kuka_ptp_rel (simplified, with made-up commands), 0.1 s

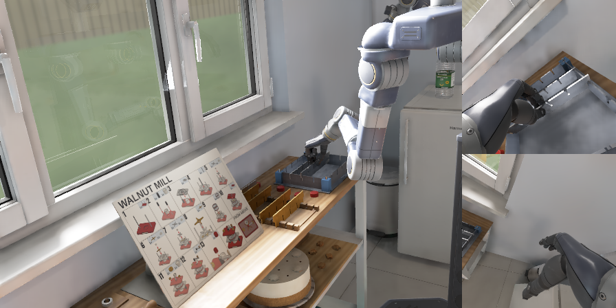R joints 74 84 -49 100 77 -96 18, 460 -374 422, 0 0 -100, 100 0 0, 96, tips 15 -12 123, 21 106 124, 4 106 125, -13 107 122, -28 104 102. L joints -17 17 -25 84 -28 -74 58, 498 5 57, 10 0 -99, -97 -21 -10, 0, tips 15 -41 125, 23 -55 125, 6 -54 125, -10 -43 56, -22 -42 51. Torso joints 616. Base. Camera -590 1290 706, 74 -59 -33, -65 -75 -10

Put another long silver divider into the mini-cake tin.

L: PTP_REL {A1 0.01, A2 -0.15, A3 -0.01, A4 -0.41, A5 -0.14, A6 0.48, A7 0.27}
